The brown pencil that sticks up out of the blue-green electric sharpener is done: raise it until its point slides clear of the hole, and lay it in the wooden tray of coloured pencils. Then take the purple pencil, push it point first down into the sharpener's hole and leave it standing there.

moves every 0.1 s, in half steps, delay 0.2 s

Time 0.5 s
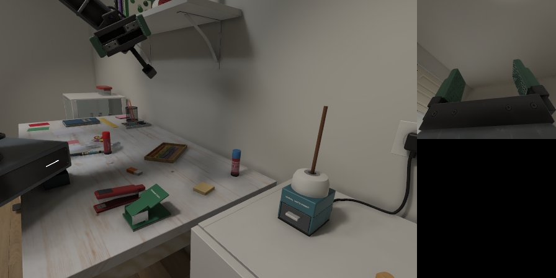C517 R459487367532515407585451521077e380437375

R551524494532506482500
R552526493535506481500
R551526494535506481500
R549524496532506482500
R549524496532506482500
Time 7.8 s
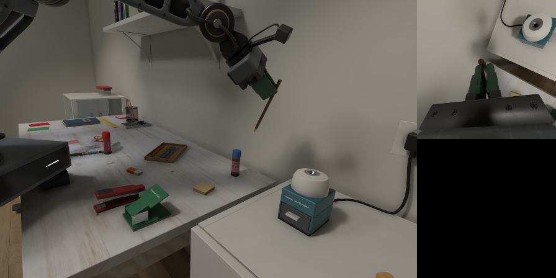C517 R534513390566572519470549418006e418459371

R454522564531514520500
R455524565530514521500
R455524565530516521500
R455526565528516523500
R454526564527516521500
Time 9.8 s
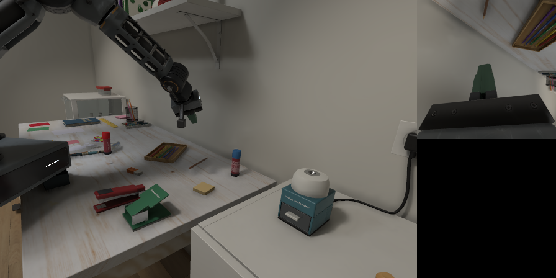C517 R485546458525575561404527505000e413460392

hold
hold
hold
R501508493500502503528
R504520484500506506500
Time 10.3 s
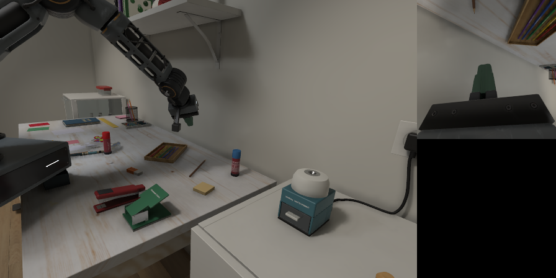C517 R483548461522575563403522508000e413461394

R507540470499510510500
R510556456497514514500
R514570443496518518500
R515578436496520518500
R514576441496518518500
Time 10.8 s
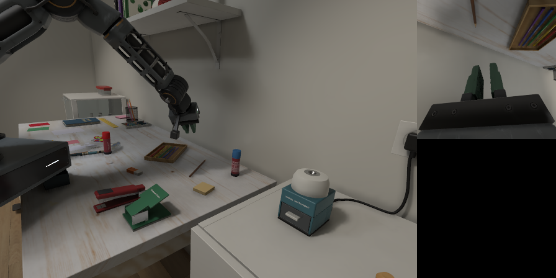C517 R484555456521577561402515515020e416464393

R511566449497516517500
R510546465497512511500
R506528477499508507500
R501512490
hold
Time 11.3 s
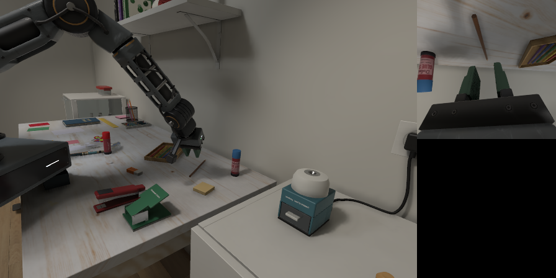C517 R488573442518581555404501529028e424472390

hold
R500514500496500501492
R501528501493500501500
R501542501492500503500
R501546501489500503500
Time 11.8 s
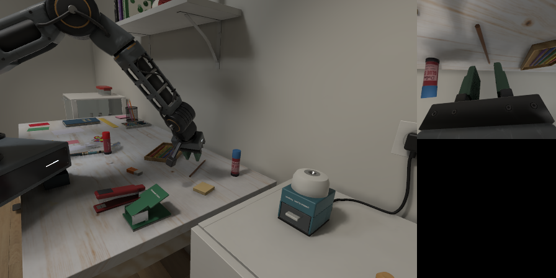C517 R488575441517582554405500530028e425474390

R500542500
R500532500496502501500
R501524499
R501520499
R500512500
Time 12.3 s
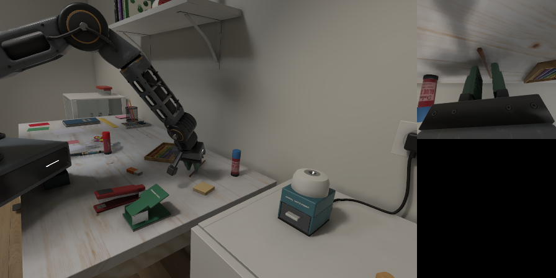C517 R488586441515586548405500531020e428481393

hold
R500502500
R500502500500500500480
hold
hold
hold
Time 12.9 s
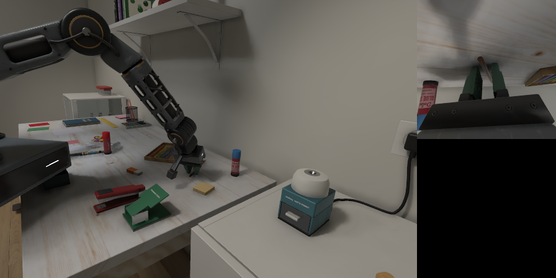C517 R488588441515587548405500531020e429483393

hold
hold
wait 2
R500492500
R500478500
R500454503501498499500
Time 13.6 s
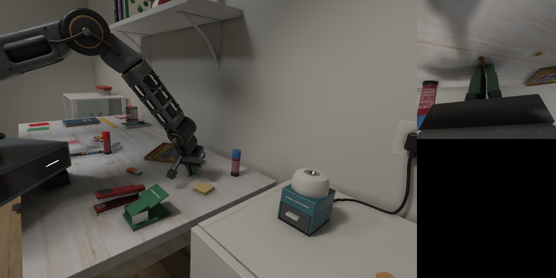C517 R488588441515587548405500531007e429483393

R496436510506496497500
R480428528510494499500
R465434550513492499500
R452452568511490497500
R445470578511492497500
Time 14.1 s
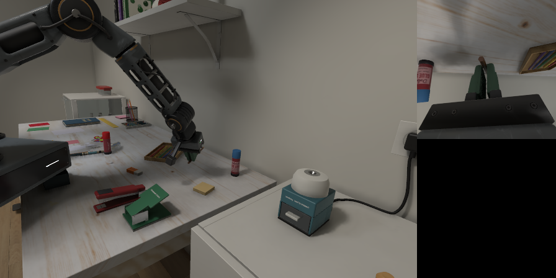C517 R485575445515584552404500528007e424474392

R441480582511492497500
R442482581513492496500
R447486574511492497500
R455488562510494499500
R468490544507496499500
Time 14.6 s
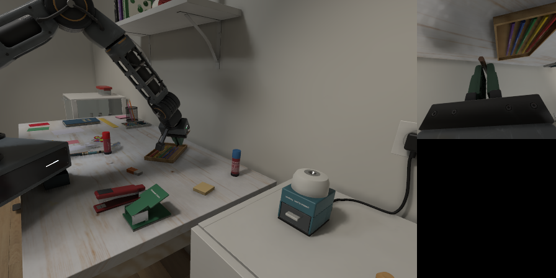C517 R471567465514577562402500521007e416468399

R479494527506498500500
hold
R497500503
hold
hold
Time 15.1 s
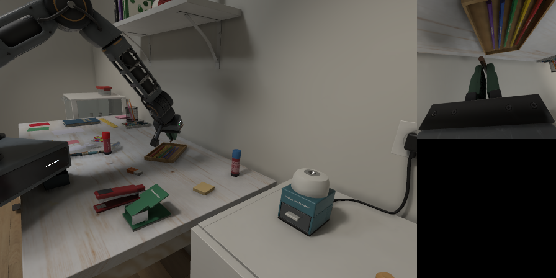C517 R464566473512574566402500519007e413467403

R501504501497500500500
R501510501493500501500
R501520501486500503500
R500526503479500504500
R501536504473500504500
R503540506470500504500
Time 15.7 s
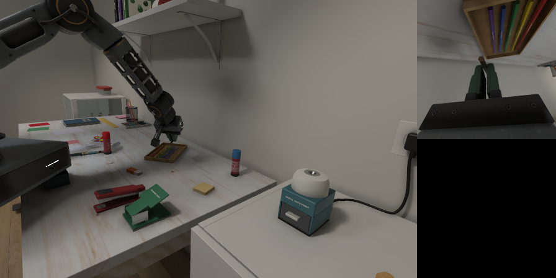C517 R465569473511581558402499519007e413470405

R503540503473500504500
R501536501479500504500
R501534501486500503500
R501532501490500501500
R500528500
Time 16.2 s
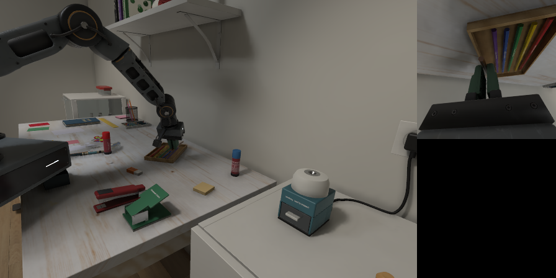C517 R465579474507591541402500518007e414477410

R499522499499500501510
R500512500500500500506
hold
hold
hold
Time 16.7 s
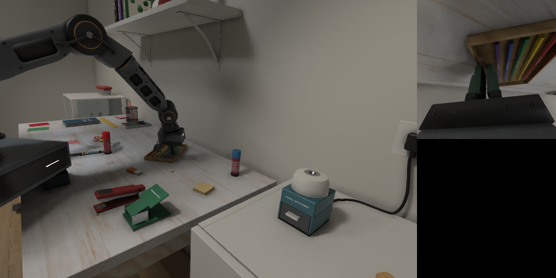C517 R465584474507592538402500518012e416482412

hold
hold
hold
hold
hold
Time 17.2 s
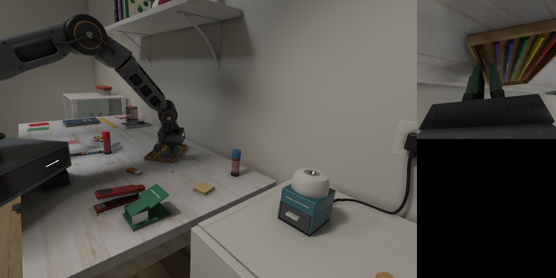C517 R465584474507592538402500518013e416482412

R499492504
R497482508503500500497
R496480521511500497500
R494484531520500497500
R492490540527500496500
R492494540528500494500
R492500537527500493500
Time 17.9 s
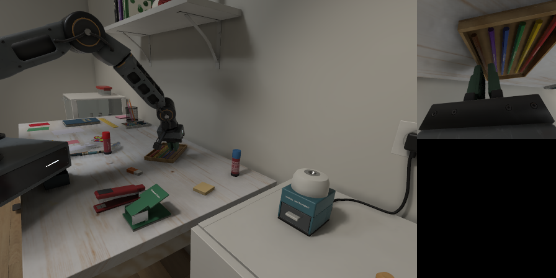C517 R464580480508588547402500518009e414480413

R496506533523500494500
R497512523514500497500
R499516516507500499500
R499512507
hold
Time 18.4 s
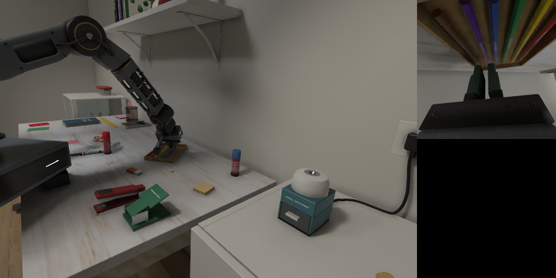C517 R463581487512578562402500518009e414482414

hold
R499506499
R499510499
R499514499
R499516499
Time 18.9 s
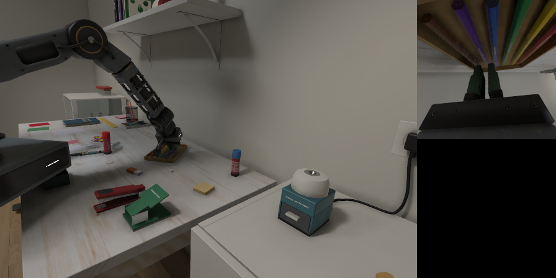C517 R462583488512577563402500518009e415484415

R499516499
R499514499
hold
hold
R500504500500500500491
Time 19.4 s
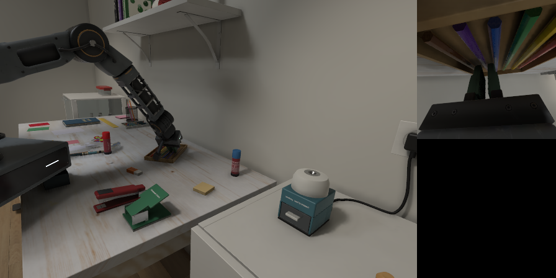C517 R462586488512577563402500518009e415487415

hold
hold
hold
R501504501
hold
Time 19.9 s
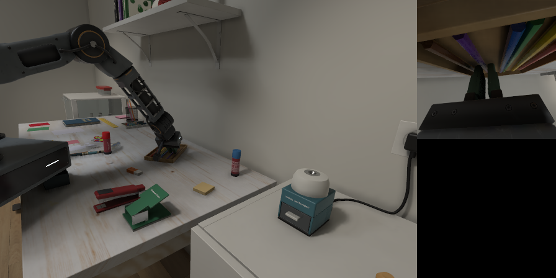C517 R462587488512577563402500518007e415487415

hold
R500504500
hold
hold
R500490500
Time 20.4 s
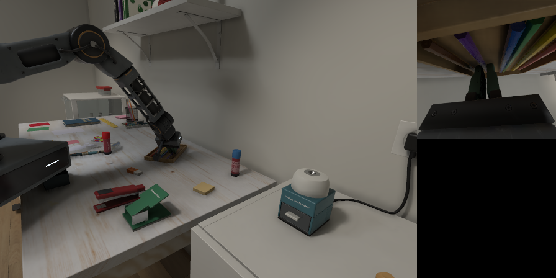C517 R462587488512577563402500518007e415487415

R500474500
R501444501
R500422500
R501400499
R503392494499498499500
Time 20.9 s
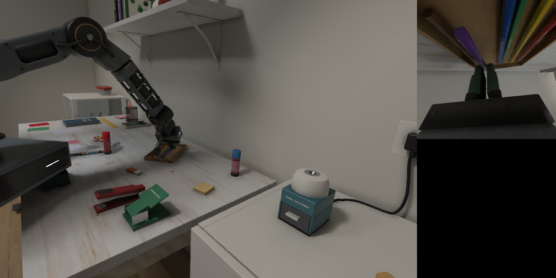C517 R462579488512577563402500518007e414483414

R513394476496494493500
R525406455490488484500
R538426433486482477500
R544446422483480475500
R546458416482478473500
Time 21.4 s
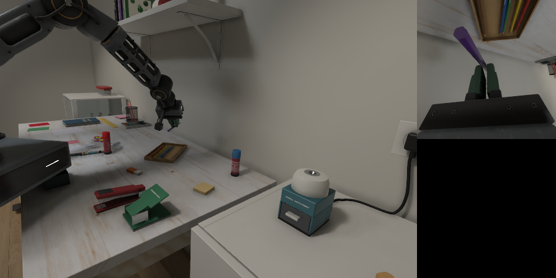C517 R467552480515579559401511510007e408463404

R545460415482478473500
R545460415480476472500
R546462414479476473500
R548464415480478475500
R546466414479478476500
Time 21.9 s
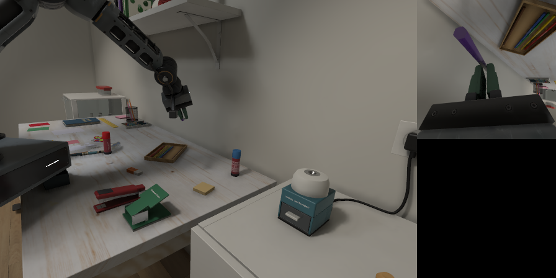C517 R477542460523583551406533489007e407456395

R546468414477476475500
R546468414476476476500
R545472415477478477500
R545472415477478477500
R545474415474476477500
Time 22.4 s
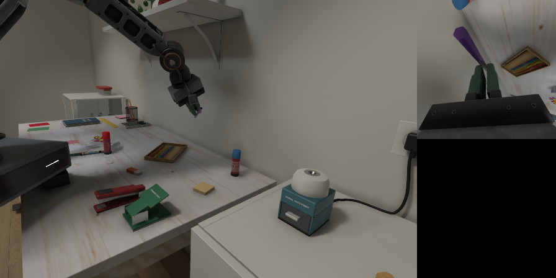C517 R490533438532585541421548462007e406452385

R546476414474478477500
R548478415474478480500
R545480415474478480500
R544482416473478482500
R544482416472478480500
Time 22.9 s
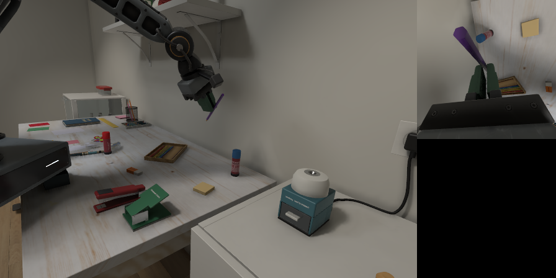C517 R502527415541586530441550437007e407450378

R545484418470478482500
R545488418472478483500
R544490419470478485500
R542490418470478485500
R542492421470480485500
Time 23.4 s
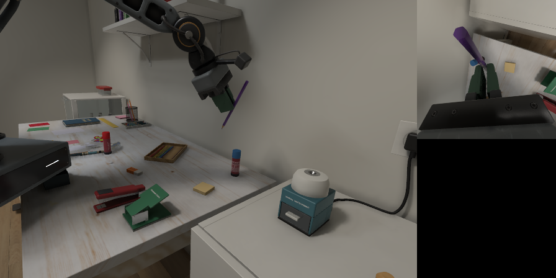C517 R514523394550584518464540416007e410451372

R541494422469480486500
R541496422467480487500
R539494423467480487500
R538496428470482487500
R534496435475484489500
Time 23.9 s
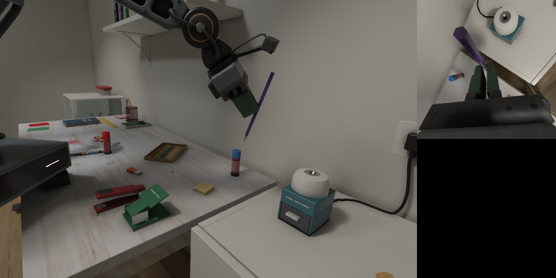C517 R525521373559581506486517403007e415455367

R524498453480488492500
R515498470487492496500
R507500487493496499500
hold
hold
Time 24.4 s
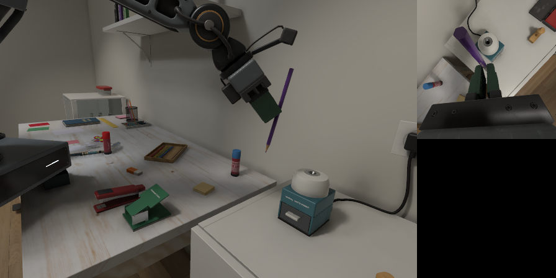C517 R532521361564577499498500400007e418458362

hold
hold
R511500500500500497500
R524502499500500494500
R549504498500500489500
R571506497500500483500
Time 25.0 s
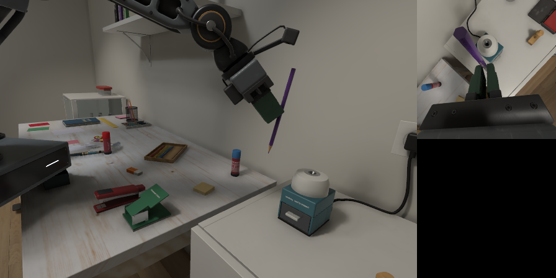C517 R533521361565576499499500400007e419459362

R582512497500500480500
R579520497500500480500
R555534496500500486500
R528544497500500492500
R510544499
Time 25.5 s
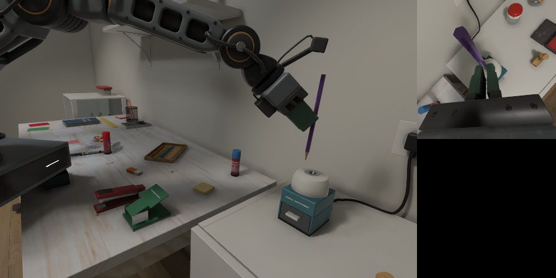C517 R551524360575566499499500400007e430473362

R503538500
R501536501
R501536501
R503532500
R503524500
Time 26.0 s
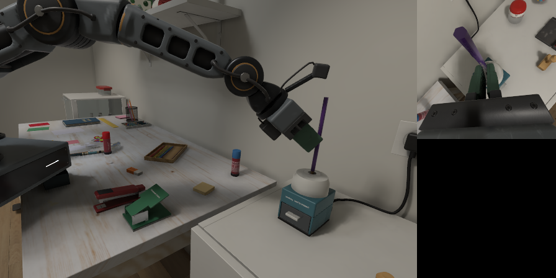C517 R554536360576564499499500400007e434481362

R501514499
hold
hold
hold
hold
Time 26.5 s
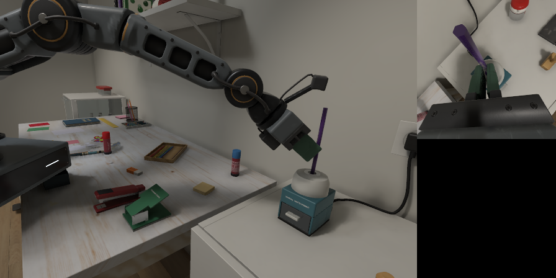C517 R554539360577564499499500400007e435483362

R500502500500500500513
hold
hold
hold
hold
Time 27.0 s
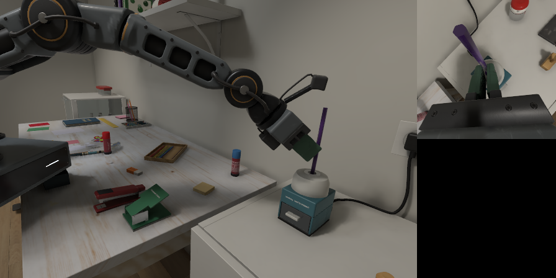C517 R554539360577564499499500400007e435483362

hold
hold
hold
R499498499500500500540
R490498499500500500540
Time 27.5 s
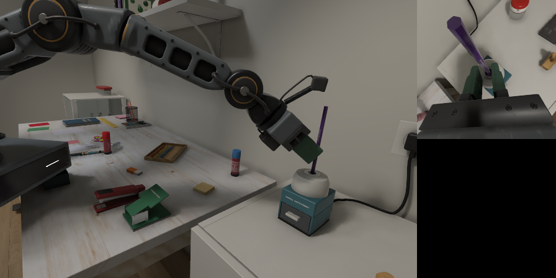C517 R554539360577564499499500400020e435483362

R475494500500500500540
R455486503500500503540
R438474503500500506540
R428458502500500511539
R425446502500500517500
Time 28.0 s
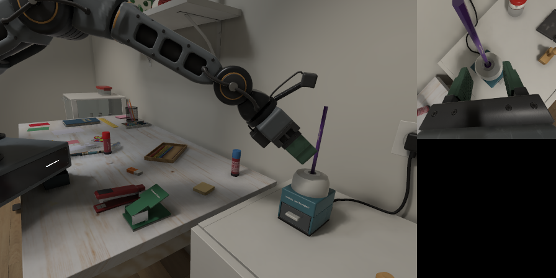C517 R547537360576565499499500400060e431476362

R434442502500500520500
R445450502501500518500
R462464502500500514500
R476478501500500508500
R490490501500500506500
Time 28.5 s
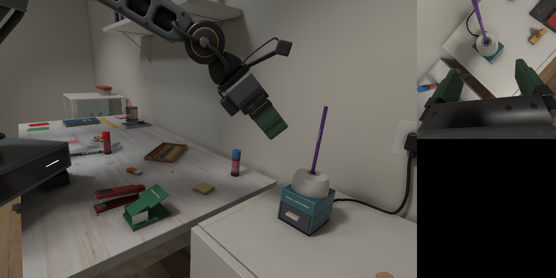C517 R530524360566575499499500400094e417457362

hold
hold
hold
hold
hold
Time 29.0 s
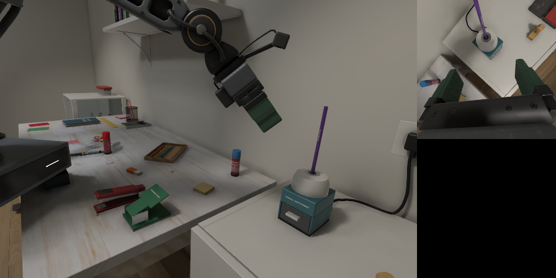C517 R528522361564577499499500400094e416456362

hold
hold
hold
hold
hold
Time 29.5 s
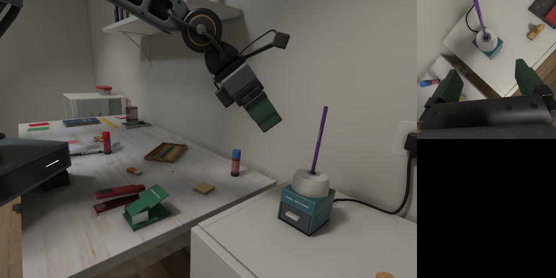C517 R528522361564577499499500400094e416456362

done
